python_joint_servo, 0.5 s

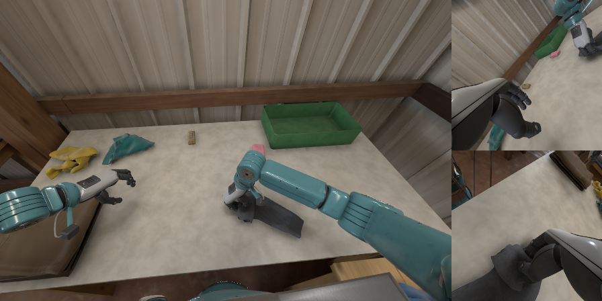R joints 39 24 -59 93 47 -82 -28, 390 -109 23, -6 -42 -91, 13 90 -42, 3, tips 18 41 122, 22 60 125, 4 59 125. L joints 68 77 -97 118 33 -16 41, 435 264 143, 21 -15 -97, -79 56 -26, 41, tips 15 -19 125, 21 -74 125, 4 -74 125. Torso joints 379. Base. Head -8 48. Camera 123 -11 633, 66 -9 -74, -14 -99 0
right.servo_j([0.688, 0.410, -1.038, 1.621, 0.821, -1.434, -0.493])
right.gripper.move(0.003)
right.move_thumb(0.018, 0.041, 0.122)
right.move_index(0.022, 0.060, 0.125)
right.move_middle(0.004, 0.059, 0.125)
left.servo_j([1.187, 1.339, -1.692, 2.067, 0.577, -0.287, 0.710])
left.gripper.move(0.041)
left.move_thumb(0.015, -0.019, 0.125)
left.move_index(0.021, -0.074, 0.125)
left.move_middle(0.004, -0.074, 0.125)
torso.move(0.379)
base.move(0.000, 0.000, 0.000)
head.move(-0.140, 0.837)

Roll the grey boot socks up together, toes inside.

right.servo_j([0.687, 0.419, -1.035, 1.629, 0.824, -1.435, -0.495])
right.gripper.move(0.000)
right.move_thumb(0.020, 0.069, 0.107)
right.move_index(0.020, 0.036, 0.115)
right.move_middle(0.005, 0.047, 0.120)
left.gripper.move(0.040)
left.move_index(0.022, -0.074, 0.125)
head.move(-0.142, 0.837)
